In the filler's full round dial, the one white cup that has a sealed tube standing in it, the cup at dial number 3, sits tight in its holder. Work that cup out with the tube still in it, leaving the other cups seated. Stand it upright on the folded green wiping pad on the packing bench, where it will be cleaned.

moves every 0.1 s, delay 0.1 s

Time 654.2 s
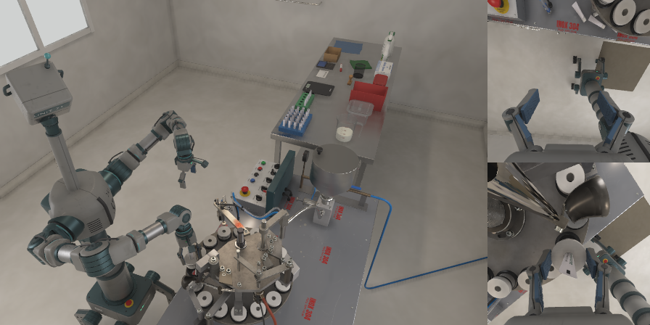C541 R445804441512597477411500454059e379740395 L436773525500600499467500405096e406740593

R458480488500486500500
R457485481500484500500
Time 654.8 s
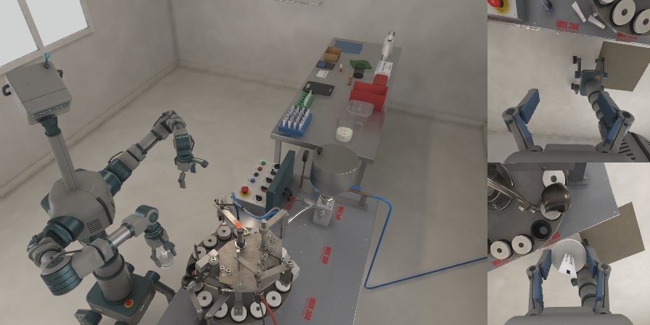C541 R421791432520596482430501428059e359734375 L435773525500600499467500405096e406740593

R486497487499494501500
R493499493499497501500
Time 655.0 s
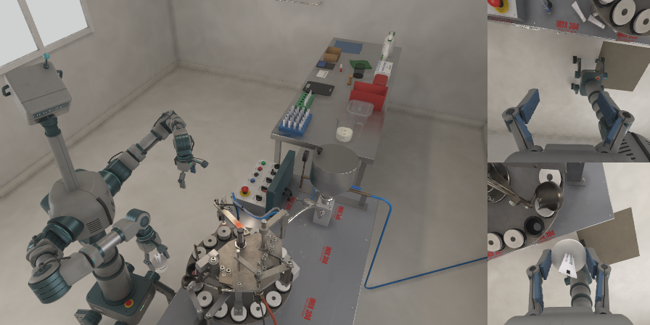C541 R417790428521596484436501423059e354734370 L435773525500600500467500405096e406740593

hold
R499501499
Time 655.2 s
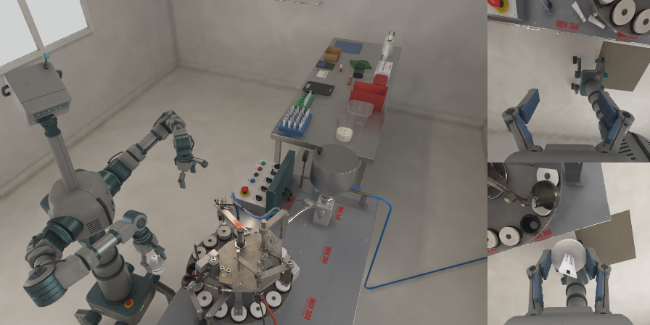C541 R415790426520597484438500421059e352735369 L435773525500600500467500405096e406740593

hold
hold
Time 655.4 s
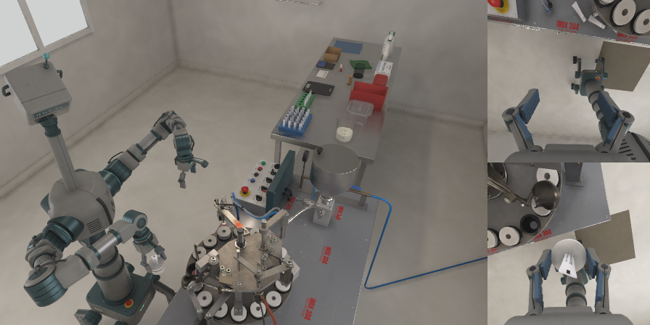C541 R415790426520597484438500422059e352735369 L436773525500600499467500405096e406740593

hold
B500501500
B500503500
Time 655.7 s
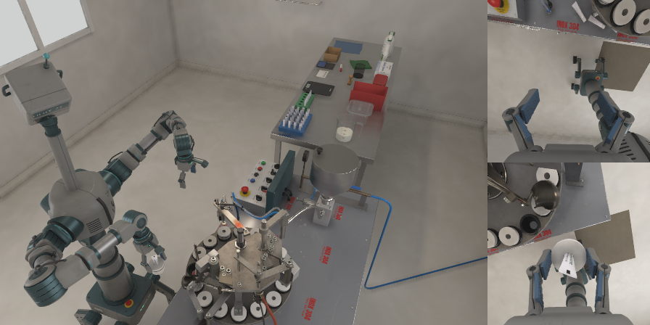C541 R415790426520597484438500422059e352735369 L436773525500600500467500405096e406740593

B500507501
B500511501
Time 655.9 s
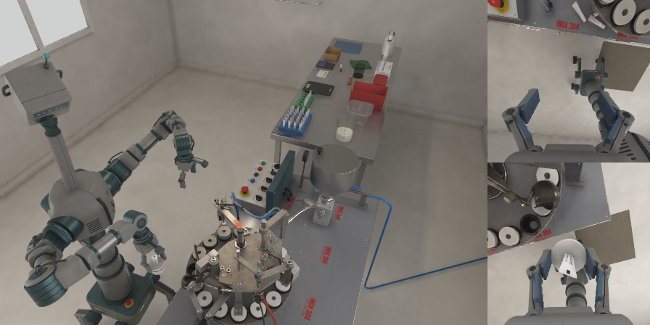C541 R415790426520597484438500422059e353735369 L436773525501600500467500405096e406740593

B500515501
B499518501
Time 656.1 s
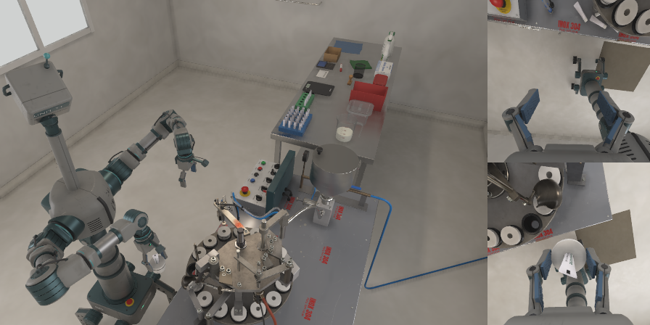C541 R416790428520597484438500421059e354735371 L436773527501600500468500405096e406740596

B499522501
B500525502
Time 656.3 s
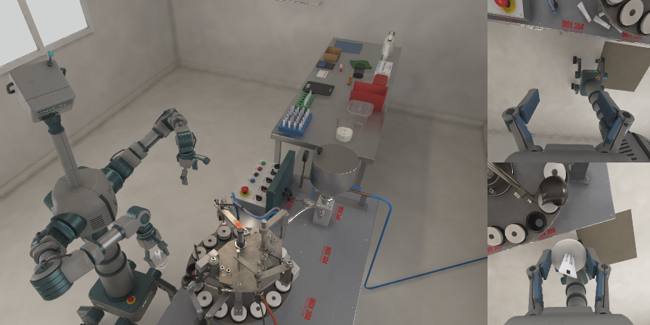C541 R418790433520597484438500421059e356734376 L438773532500600500468500405096e407740600

B500528502
B499531501
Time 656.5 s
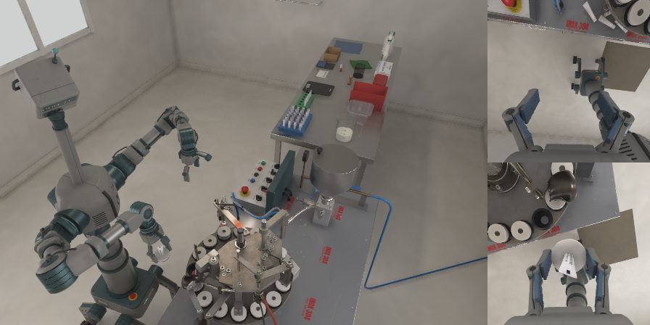C541 R419790438520597484438500421059e358734381 L439773538501600500468500405096e408740606

B499534501
R494496504500499499500 B499539503
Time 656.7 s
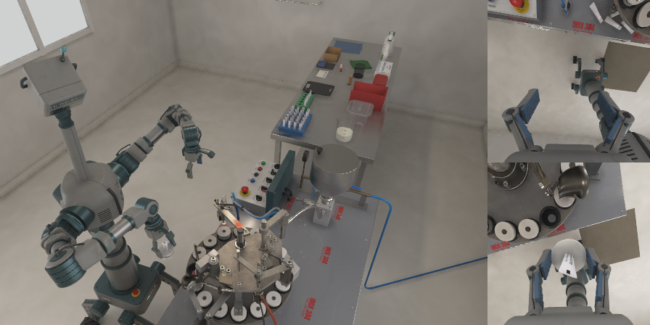C541 R423791444520597484439500421059e360734388 L442773543500600500468500405096e410741613

B499542504
R502498505 B499545505
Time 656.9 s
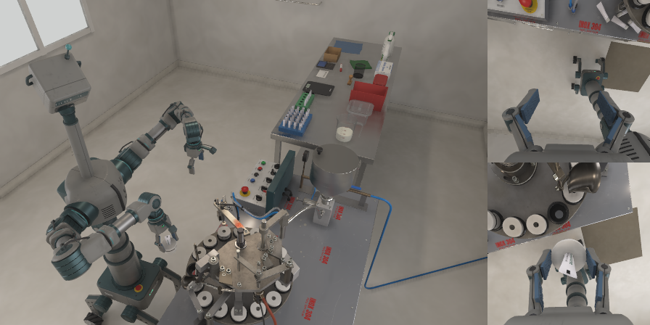C541 R423790452521597485439500421059e363733397 L443773551501600500468500405096e411742622

B499548503
B499551503
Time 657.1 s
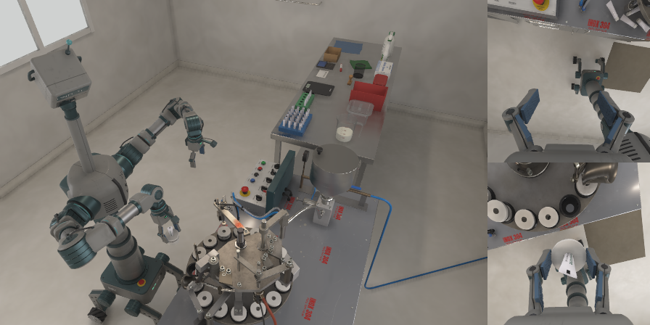C541 R426790462522596485440501420059e368733407 L444772562501600500469500405096e413742633

B499554503
B499556504
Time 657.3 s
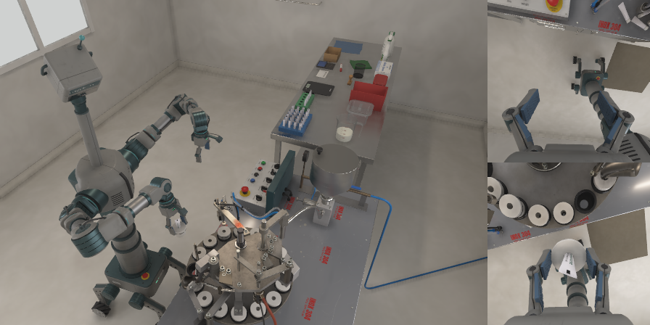C541 R431791473521597485440500420059e372733418 L450773573500600500470500405096e416742643

B499558504
B499560504
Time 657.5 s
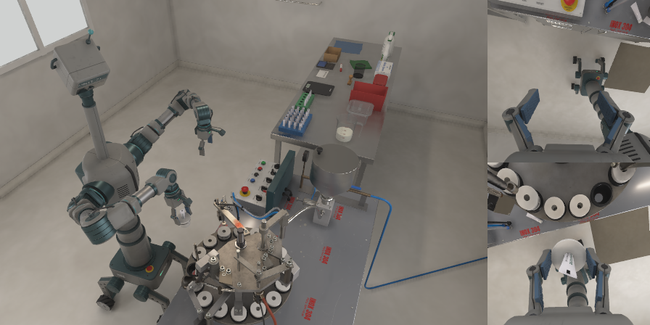C541 R435790486521597485441500419059e377733430 L452773586501600500470500405096e419742656

B499562504
B499564504
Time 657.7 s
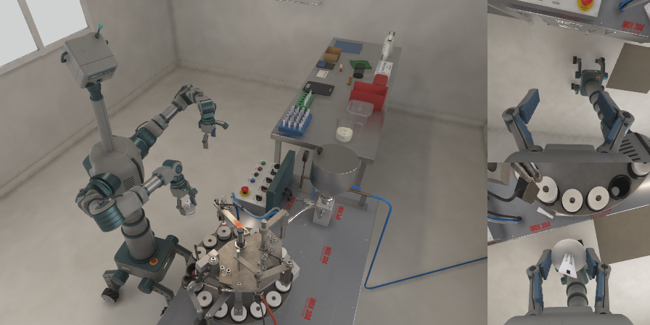C541 R439790500521597485441500419059e381733443 L456773599501600500471500404096e422742669

B499566504
B498568505
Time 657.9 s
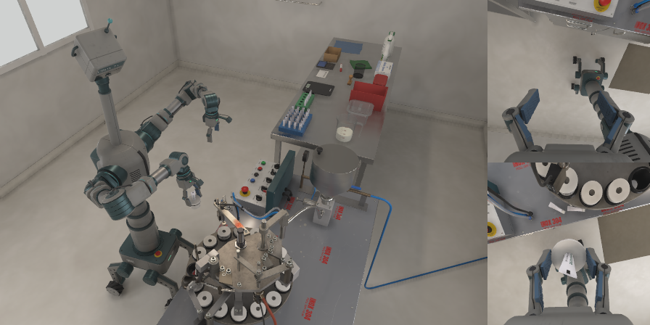C541 R443790513521597485442500419059e386733457 L460773613501600500471500404096e426742683

B498570505
B498570505
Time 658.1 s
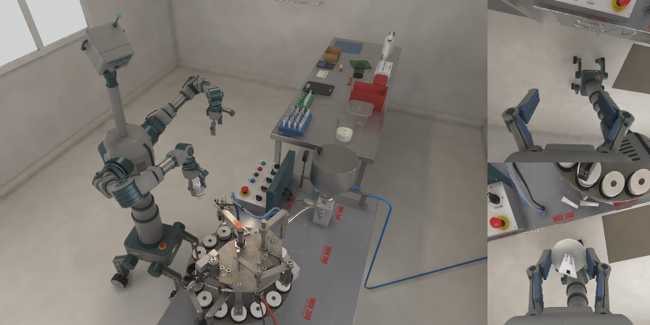C541 R448790529521597485442500418059e390733472 L463773628501600500472500404096e429742698

B498572505
B499574505
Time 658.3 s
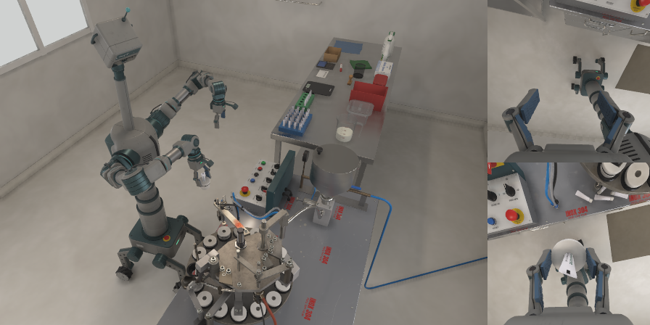C541 R452790545521597485443500418059e395733487 L467773645501600500473500404096e432742714

B499574505
B498574505
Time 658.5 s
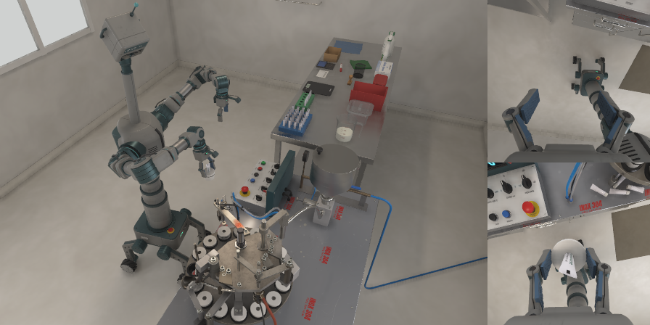C541 R457790561522597486444500417059e400733503 L470773661501600500473500404096e435742730

B498575505
B499575505
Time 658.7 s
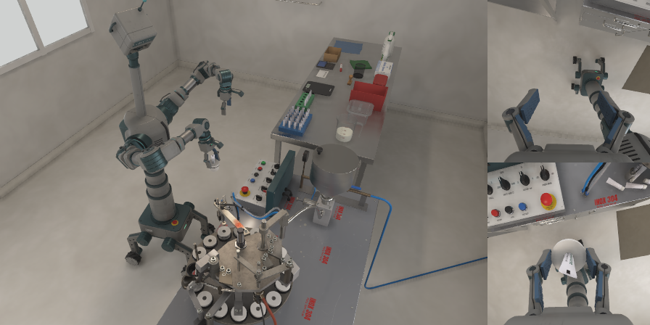C541 R461790578522597486444500417059e405733519 L475773678500600500474500403096e438742747

B499575505
B498575505
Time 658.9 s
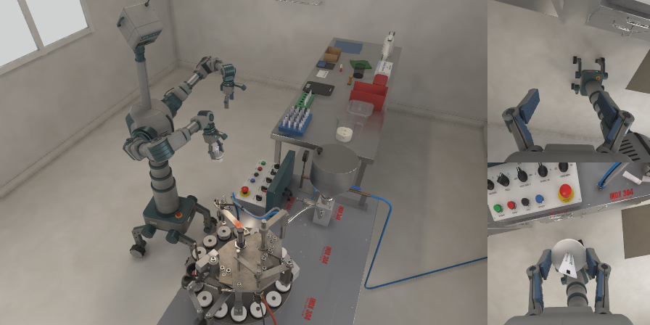C541 R465790595522597486445500417059e410733536 L478773695501600500475500403096e441742763

B498575505
B498575505
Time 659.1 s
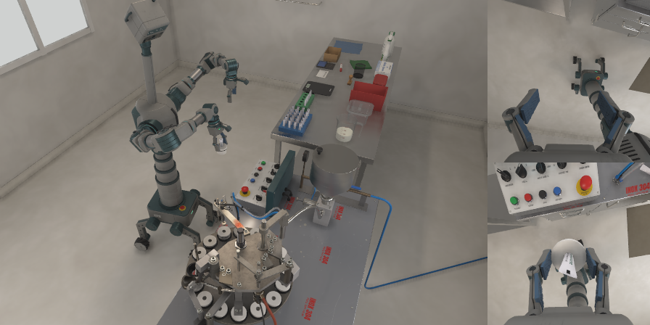C541 R470790612522597486446500416059e415733552 L482773713500600500476500403096e444742780

B498574505
B498572505
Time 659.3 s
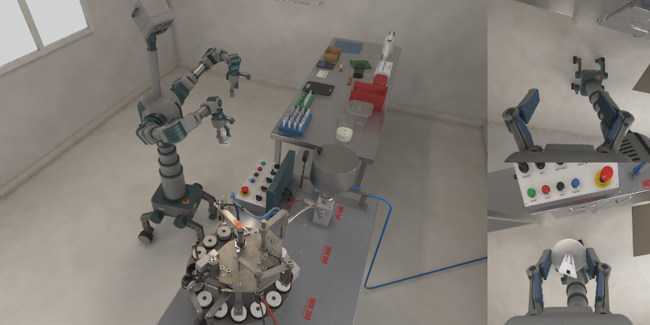C541 R474790629522597486446500416059e419733569 L485773730501600500476500403096e447742797

B499572505
B499571505
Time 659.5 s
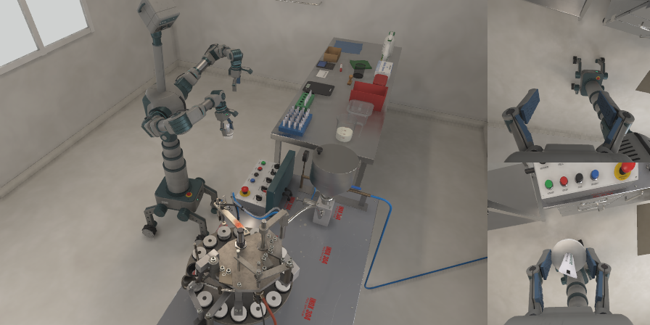C541 R478790646522597486447500415059e424733585 L488773747501600499477500403096e450742813

B499570505
B498568504
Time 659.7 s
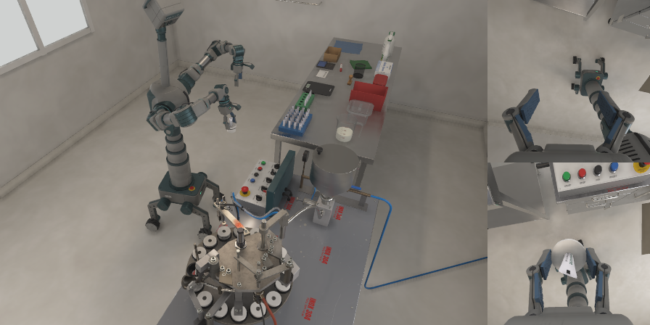C541 R482790662522597486448500415059e428733601 L491773763501600500478500402096e452742829

B498567504
L498498499 B499565504
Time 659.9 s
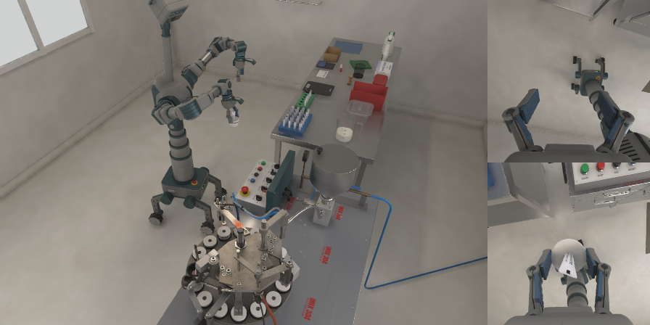C541 R485790678522597487448500415059e432733616 L494773779500600500479500402096e454742845

B499563505
B499560504
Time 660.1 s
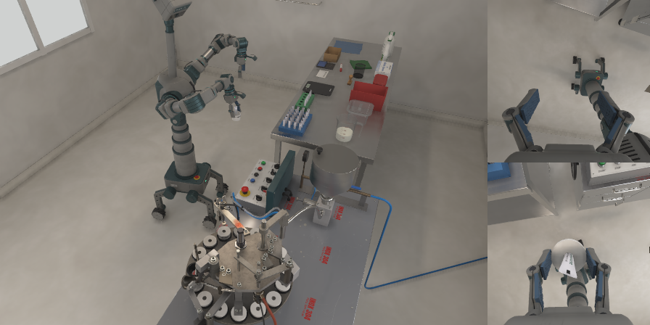C541 R488790693522597487449500414059e435733631 L496773794501600499479500402096e457742859

B498559504
B499556504
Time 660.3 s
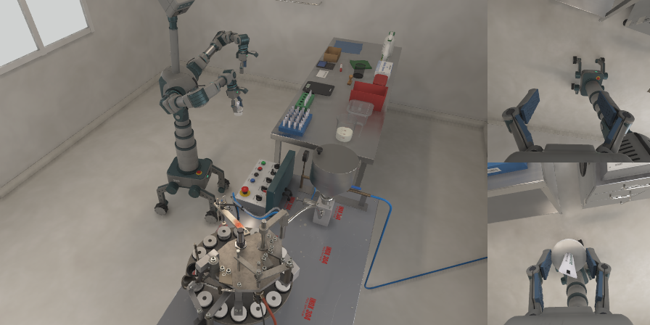C541 R491790707522597487449500414059e438733644 L499773808500600499480500402096e458742873

B499554504
B499551503
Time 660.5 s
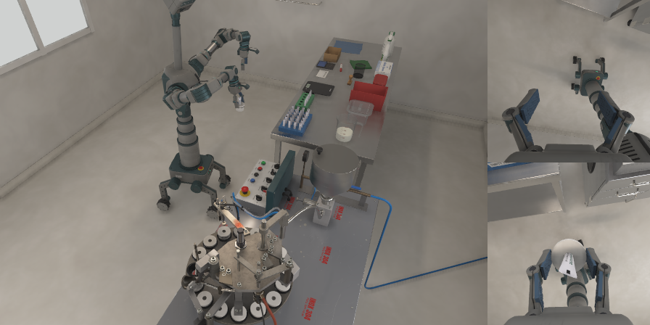C541 R494790720523597487450500414059e441733657 L500773821501600500481500402096e460742886

B499548503
B499545503
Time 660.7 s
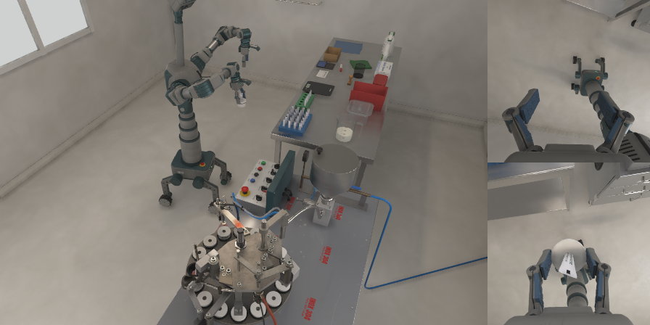C541 R496790732523597487450500413059e444733668 L502773833501600499481500402096e461742897

B499542503
B499539503
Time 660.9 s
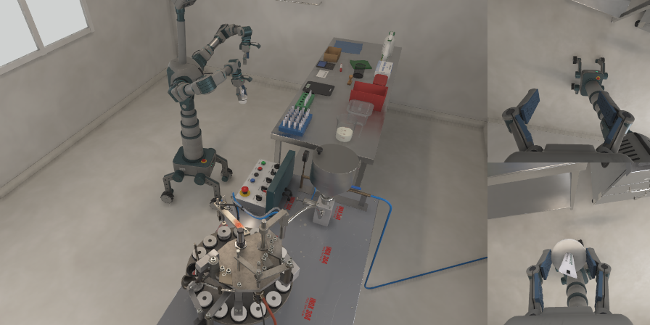C541 R498790742523597487451500413059e446734679 L504773843501600499481500402096e463742908

B499536503
B499533502
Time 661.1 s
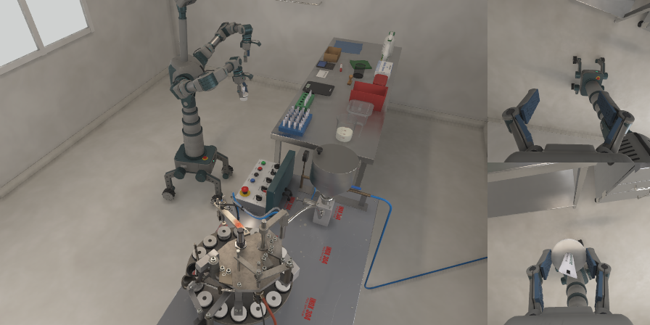C541 R499790751523597487451500413059e448734687 L505773852501600500482500402096e463742917

B500530502
B500526502
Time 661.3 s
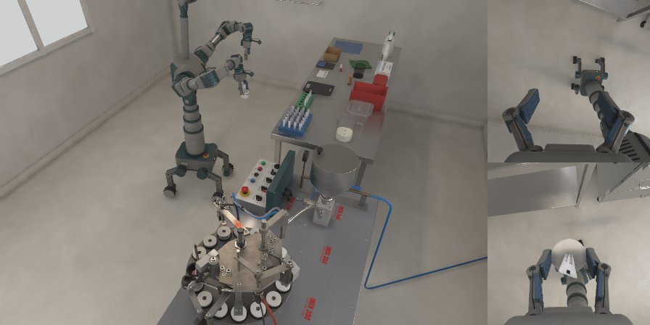C541 R501790759523597487451500413059e449734695 L506773860501600499482500402096e464742924

B500522501
B499519501
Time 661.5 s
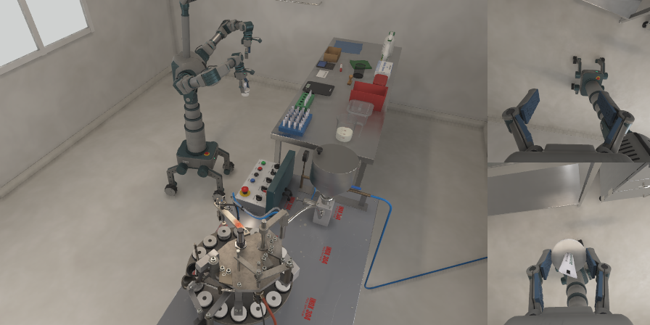C541 R502790765523597487452500412059e451734701 L507773866501600499483500402096e465742930

B500515501
B500511501
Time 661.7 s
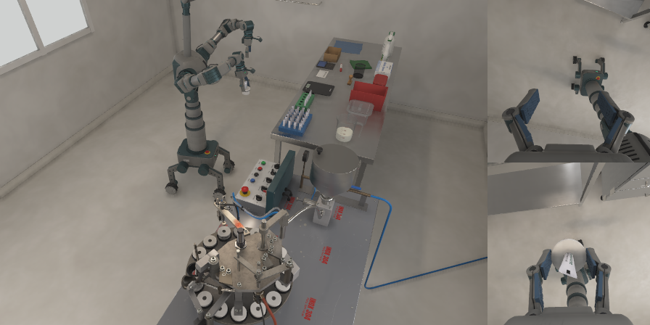C541 R503790769523597487452500412059e452734705 L507773871500600499483500402096e465742934

B500508501
hold
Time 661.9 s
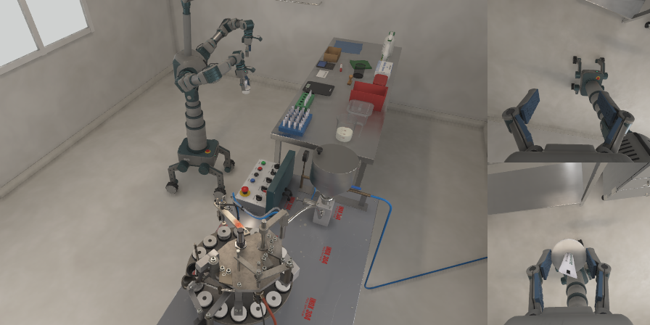C541 R503790772523597487452500412059e452734708 L508773873501600499483500401096e466742937

B500502500
B503503501
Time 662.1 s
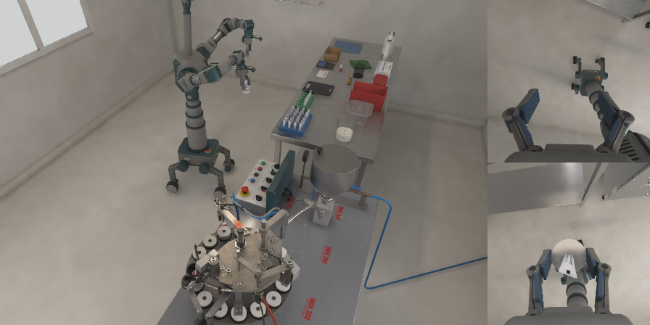C541 R503790773523597487452500412059e452734709 L508773874501600499483500401096e466742938

B506506502
B510509504
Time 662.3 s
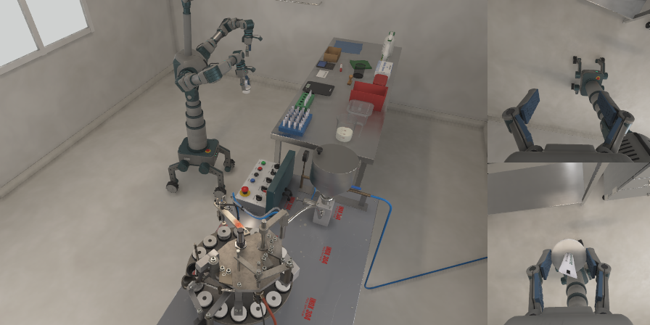C541 R504790773523597488452500412059e453734709 L508773874501600500483500401096e466742939

B513513505
B516516507
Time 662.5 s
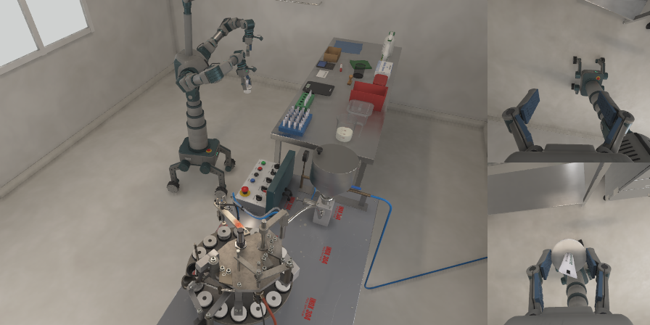C541 R506790775523597488453501412059e456733712 L510773876501600500484500401096e468742941

B519519508
B522522510
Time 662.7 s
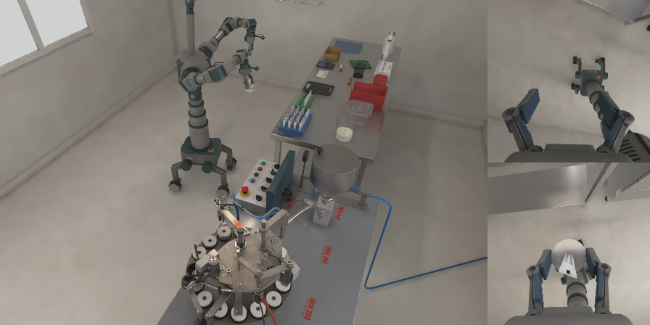C541 R511790779523597488453500412059e461733715 L513773880501600500485500401096e470742944

B525525511
B529527512
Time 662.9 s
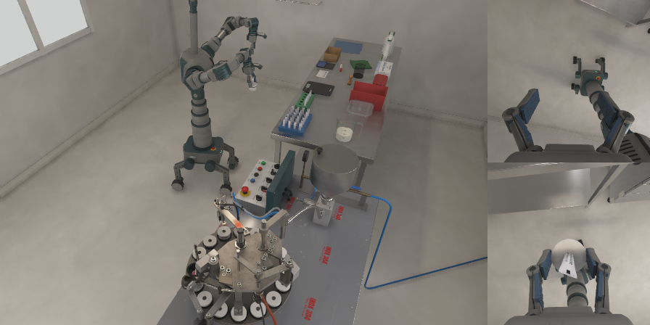C541 R517790785523597489455500411059e468733720 L518773886501600500486500401096e474742949

B531530513
B533533514
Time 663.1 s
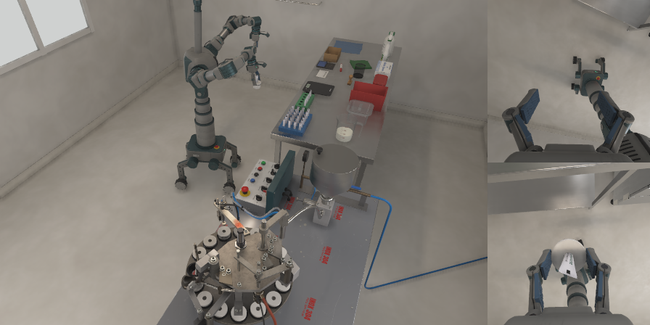C541 R524790792524597489456500410059e477733726 L524773893501600500488500401096e479742955

B536535515
B539538517
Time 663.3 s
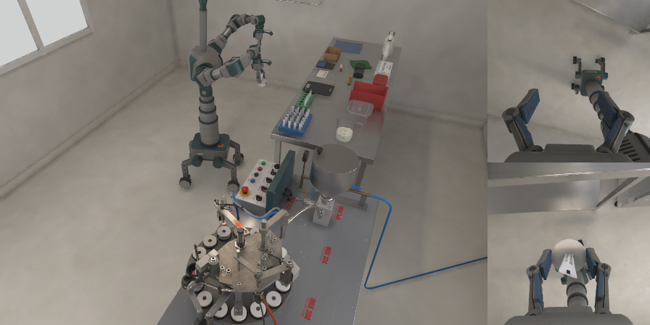C541 R534790800524597490458500409059e488733734 L531773901501600500490500401096e484742963

B541541518
B542542518
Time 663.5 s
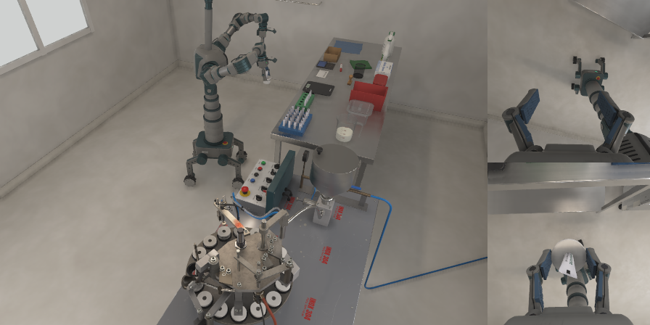C541 R544790810524597490461500408059e500733743 L538773911501600500493500400096e490742972

B544543519
B546546520
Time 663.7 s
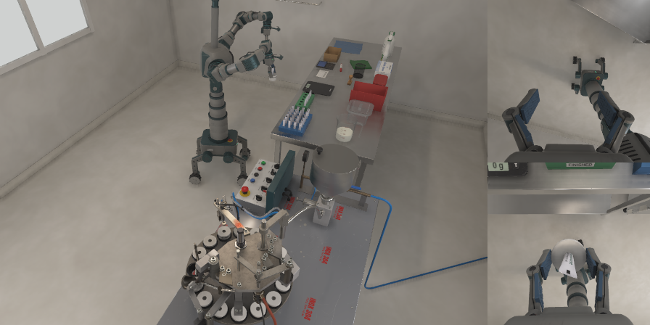C541 R555790822524597491463500407059e513733753 L547773923501600500495500400096e497742982

B548548521
B549549521
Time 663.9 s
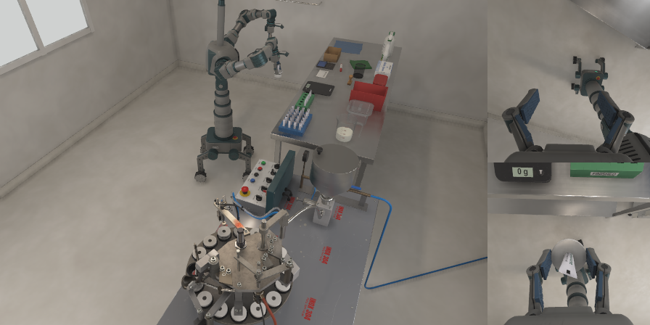C541 R566790835525597491466500406059e526733764 L555773935501600500498500400096e503742993

B550549521
B551550522
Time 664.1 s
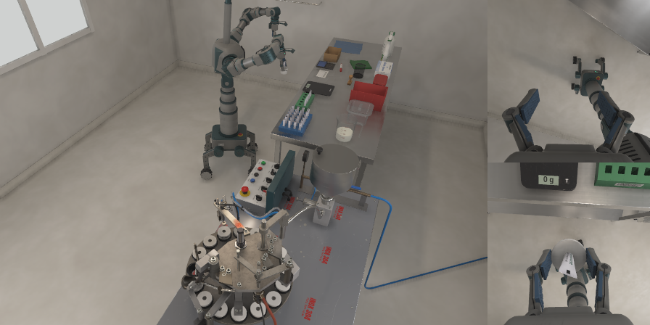C541 R579790849525597492469500405059e541733778 L564773949501600500502500400096e510742999

B552552523
B552552522
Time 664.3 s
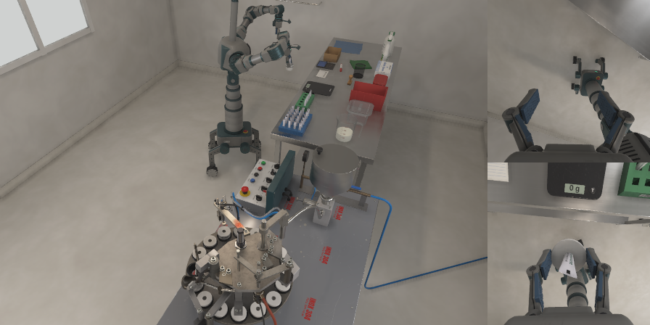C541 R590790864525597493472500404059e555733791 L572773964501600500505500400096e517742999

B553553522
B552553523
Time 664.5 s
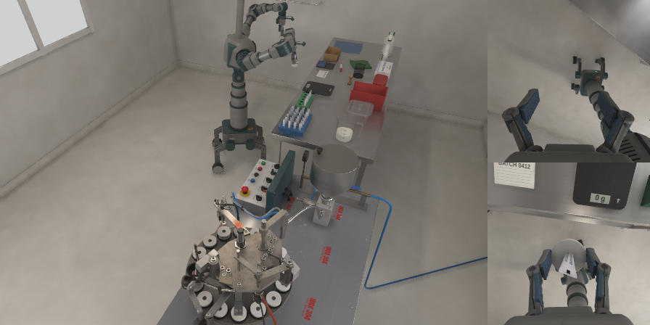C541 R602790880525597494476500403059e569733806 L581773979501600500508500400096e523742999

B552552523
B552552523
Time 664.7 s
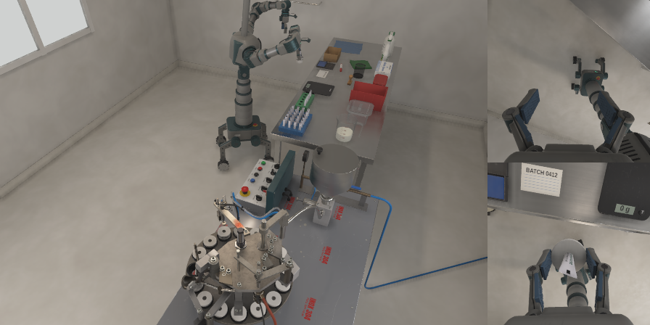C541 R614790897525597495479500402059e583733821 L589773995501600500512500401096e529742999

B551551522
B551550522
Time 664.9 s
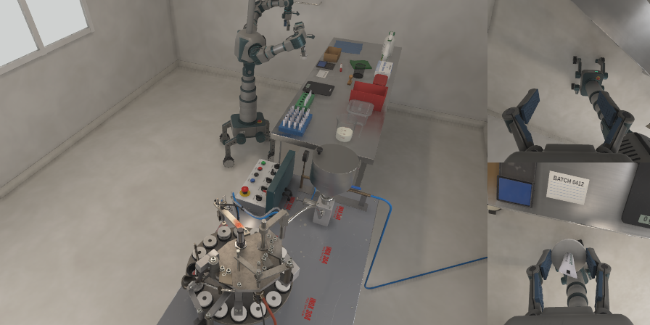C541 R624790914526597496483500402059e596733837 L595773999501600500516500401096e535742999

B551550522
B549549521
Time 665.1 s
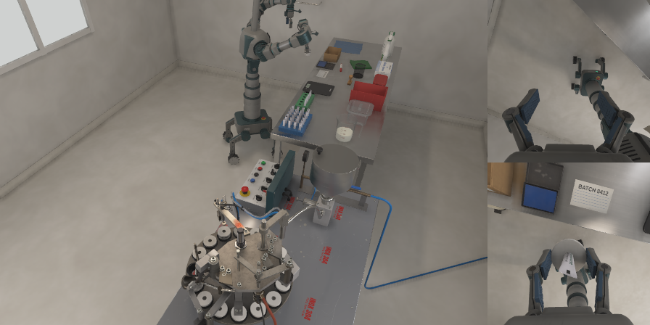C541 R634790930526597496486500401059e609733853 L602773999501600500519500402096e540742999

B547547520
B546546520
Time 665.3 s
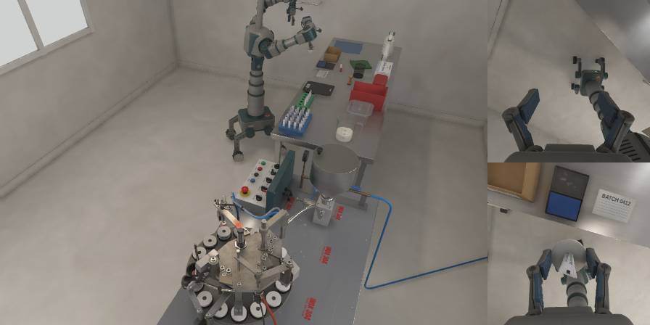C541 R643790947526597497489500401059e620733869 L608773999501600500522500402096e544742999

B544544519
B543542518
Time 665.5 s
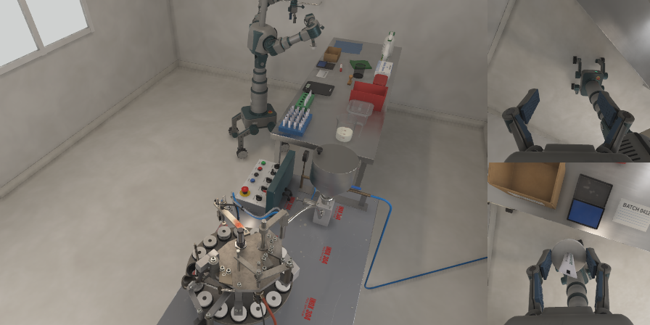C541 R650790963526597498492500400059e630733884 L613773999501600500525500403096e547742999

B541540518
B538538517
